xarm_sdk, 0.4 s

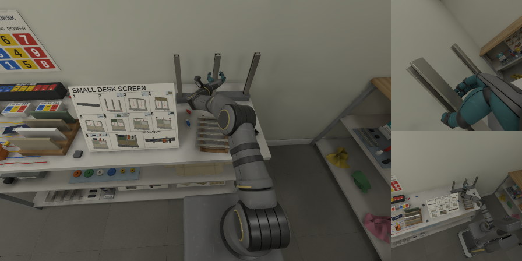R 743 9 180, 100 -4 0, -4 -100 -1, 40, tips 12 14 104, 17 66 105, 4 66 105. Base. Camera 14 155 694, 59 -4 -81, -6 -100 0
arm.set_servo_cartesian([743.3, 9.0, 179.5, -108.8, -89.2, -73.5])
arm.set_gripper_position(418)
arm.move_thumb(12.4, 13.8, 104.2)
arm.move_index(17.2, 65.6, 105.1)
arm.move_middle(3.9, 66.3, 104.9)
base.move(0.0, 0.0, 0.0)

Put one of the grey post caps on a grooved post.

arm.set_servo_cartesian([699.8, 11.3, 179.7, -108.2, -89.2, -74.1])
arm.set_gripper_position(419)
arm.move_thumb(12.5, 13.5, 104.3)
arm.move_index(17.3, 65.3, 105.1)
arm.move_middle(3.8, 65.4, 105.0)
